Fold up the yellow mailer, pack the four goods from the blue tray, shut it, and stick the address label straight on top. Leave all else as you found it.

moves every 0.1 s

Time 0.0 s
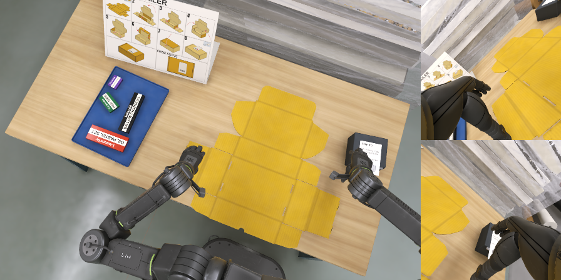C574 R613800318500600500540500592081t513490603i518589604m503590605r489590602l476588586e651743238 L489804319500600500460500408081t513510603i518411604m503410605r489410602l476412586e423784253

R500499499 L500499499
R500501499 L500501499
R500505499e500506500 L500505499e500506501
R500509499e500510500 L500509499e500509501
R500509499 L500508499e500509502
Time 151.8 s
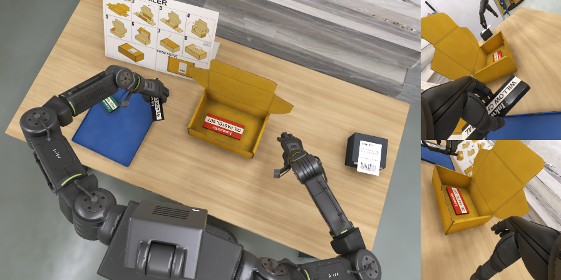C574 R562807331500600500484500599081t513489603i518589604m503590606r489590603l477585587e597763240 L454816381499600500401499490037t513487605i518437605m503439605r489440603l477440592e386745329

L551482497501475499500
L550486494501475499500
L550489491500475499500
L549492488500475499500
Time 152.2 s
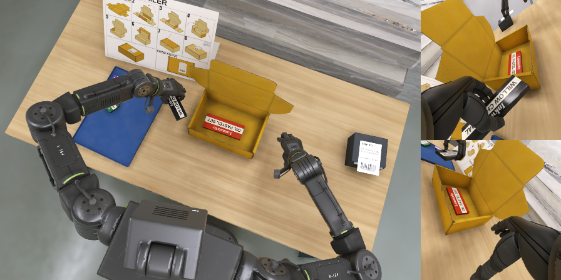C574 R562807331500600500484500599081t513489603i518589604m503590606r489590603l477585587e597763239 L470812380499600500407499463037t513487605i518437605m503439605r489440603l477440592e390743332

L548494486500475499500
L546496484500475499500t497484497m501508498
L546497484501475499500
L546497484501474499500e533517511
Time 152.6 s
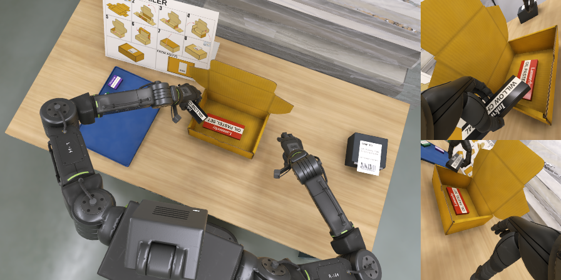C574 R562807331500600500484500599081t513489603i518589604m503590606r489590603l477585587e597763239 L485811375499600499420499440037t513487605i518437605m503439605r489440603l477440592e398746336

L546497484501474499500
L546497484501474499500
L546497483501475499500
L545498484501475499500
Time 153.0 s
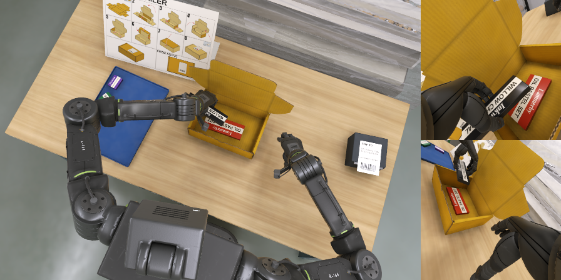C574 R562807331500600500484500599081t513489603i518589604m503590606r489590603l477585587e597763239 L500811370500600499440499420037t513487605i518437605m503439605r489440603l477440592e410752339

L543503484501476500500
L539517485500478500500e552522500
L532534487500482500500e547525494
L521550491e535527489
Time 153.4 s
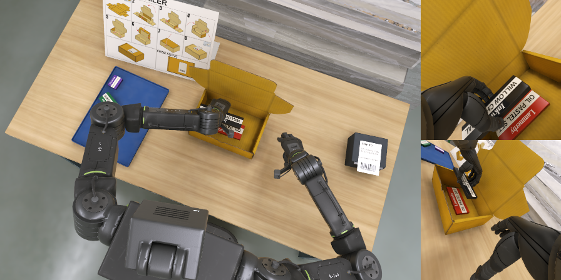C574 R562807331500600500484500599081t513489603i518589604m503590606r489590603l477585587e597763239 L512817366499600499461499408037t513487605i518437605m503439605r489440603l477440592e426759340

L510557495e523527486
L502553498501498500500e514523487
L498541499e509517490
L498524499
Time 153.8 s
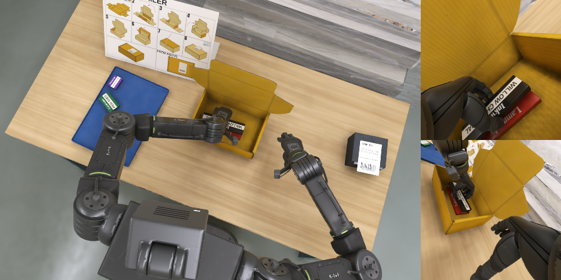C574 R562807331500600500484500599081t513489603i518589604m503590606r489590603l477585587e597763239 L514833365499600500464499407037t513487605i518437605m503439605r489440603l477440592e432767335

L498511499
hold
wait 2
L499500500
hold
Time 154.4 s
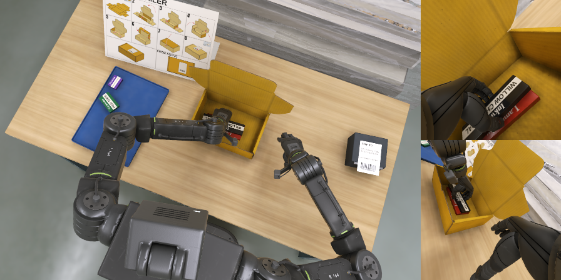C574 R562807331500600500484500599081t513489603i518589604m503590606r489590603l477585587e597763239 L514834365499600500464500407037t512487605i518437605m503439605r489440603l477440592e433768335

hold
hold
L499499499
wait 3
Lt497486497i500502499m501507498r500503499
L499501500t499494499i500501500m500503499r500501500
L498502500t500501500i500499500m500499500r500499500
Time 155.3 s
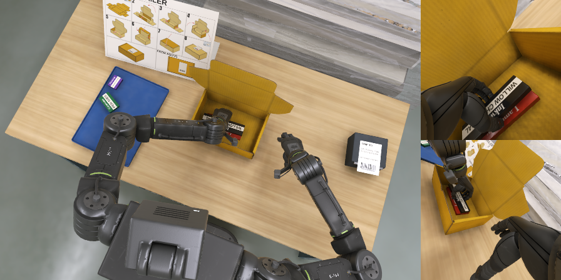C574 R562807331500600500484500599081t513489603i518589604m503590606r489590603l477585587e597763239 L514834365499600500463500407038t512488604i518437605m504439605r489439603l477440592e433768335

Ll500499500
Lt500501500i500498500m500498500r500498500l500497500
Lt500502500i500497500m500497500r500498500l500496500
Lt500504500i500495500m500494500r500495500l500494500
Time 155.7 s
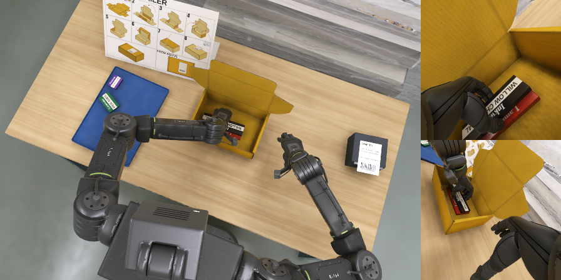C574 R562807331500600500484500599081t513489603i518589604m503590606r489590603l477585587e597763239 L514834365499600500463500407042t512489604i518434605m504436605r489437603l477437592e433768335

Lt500510500i500490500m500486500r500488500l500488500
Lt500514499i500490500m500483500r500487500l500488499
Lt500514499m500491500r500490499l500491499
Lm500498500l500495498
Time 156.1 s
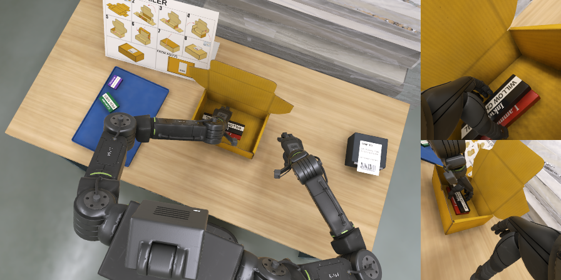C574 R562807331500600500484500599081t513489603i518589604m503590606r489590603l477585587e597763239 L514835365499600500463500407068t512503604i518424605m503421605r489424602l477424592e433768335

Lt500499500
Lt500496501
Lt500495501
L499498499
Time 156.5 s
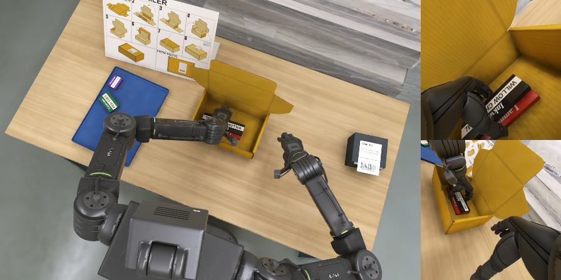C574 R562807331500600500484500599081t513489603i518589604m503590606r489590603l477585587e597763239 L514835365499600500463500407064t512500604i518423605m503423605r489423602l477421590e433768335

L499480499
L499457500
L494438501500501499500e485474515
L487433501e479470516
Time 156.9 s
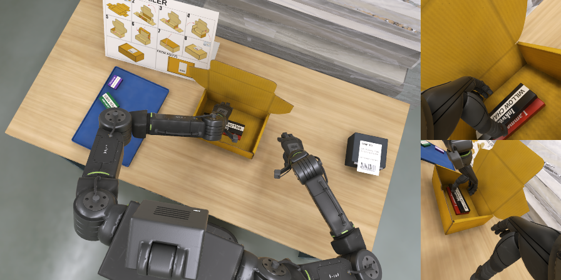C574 R562807331500600500484500599081t513489603i518589604m503590606r489590603l477585587e597763239 L513822366500600500463500407063t512499605i518423605m503423605r489423602l477421590e430764337

L469448505499504500500e463472511
L449470508499507501500e447477503
L434490512499509501500e435481494
L426501513500510500500e431481487
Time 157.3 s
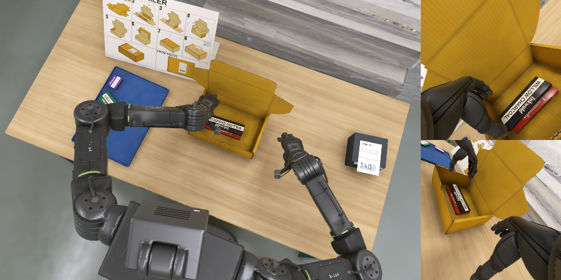C574 R562807331500600500484500599081t513489603i518589604m503590606r489590603l477585587e597763239 L498812369500600500457500410063t512499605i518423605m503423605r489423602l477421590e416756339

L424506514500510500500e432480482
L424507513500510500500e436478478
L425507513500510500500e442477476
L425507513500509500500
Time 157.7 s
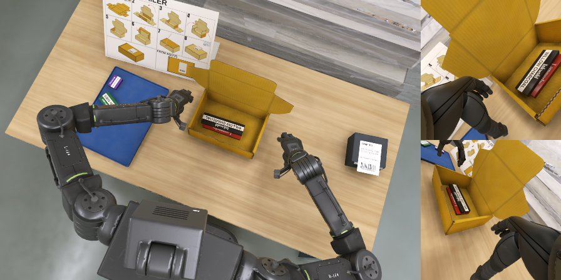C574 R562807331500600500484500599081t513489603i518589604m503590606r489590603l477585587e597763239 L474815373500600500447500415063t512499605i518423605m503423605r489423602l477421590e394750333

L425508514500509500500
L424507514500509500500
L424507514500510500500
L425507514500510500500
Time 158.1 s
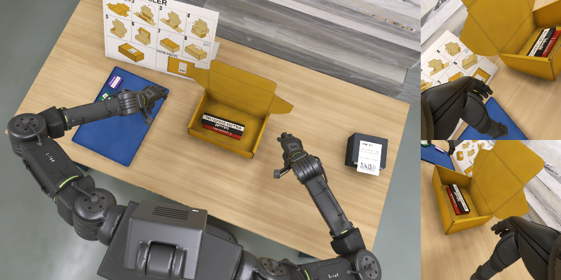C574 R562807331500600500484500599081t513489603i518589604m503590606r489590603l477585587e597763239 L450817378500600500438500422063t512499605i518423605m503423605r489423602l477421590e380742324

L425507514500510500500
L425508514500510500500
L425507514500509501500
L425507514500509501500
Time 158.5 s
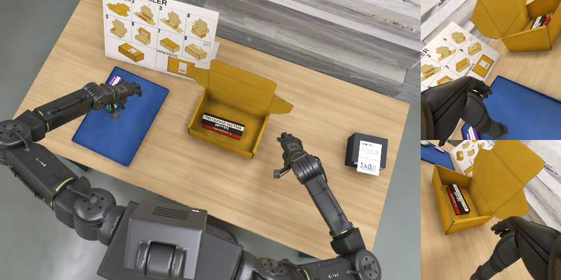C574 R562807331500600500484500599081t513489603i518589604m503590606r489590603l477585587e597763240 L426820383499600499430499429063t512499605i518423605m503423605r489423602l477421590e372737317

L428511514501509500500
L434515513501509499500
L452514509501507499500
hold
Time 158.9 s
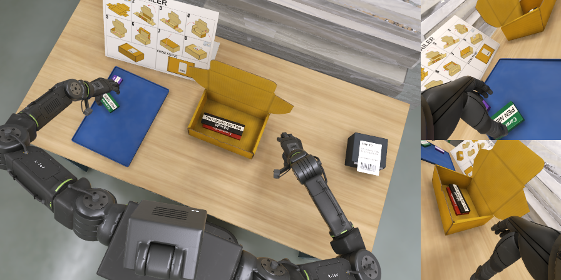C574 R562807331500600500484500599081t513489603i518589604m503590606r489590603l477585587e597763240 L406825387500600499424500435063t512499605i518423605m503423605r489423602l477421590e371738315

L490503501
hold
hold
hold
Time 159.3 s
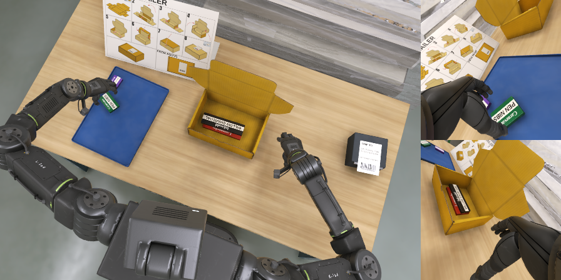C574 R562807331500600500484500599081t513489603i518589604m503590606r489590603l477585587e597763240 L404825387500600500423500436063t512499605i518423605m503423605r489423602l477421590e371739315

L501515499
L502529498
L502538498
L501536498
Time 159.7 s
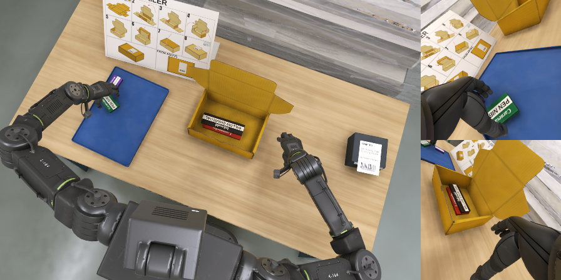C574 R562807331500600500484500599081t513489603i518589604m503590606r489590603l477585587e597763240 L405834387500600499423500436063t512499605i518423605m503423605r489423602l477421590e374743316

L500525498e511515507
L500513498
hold
hold
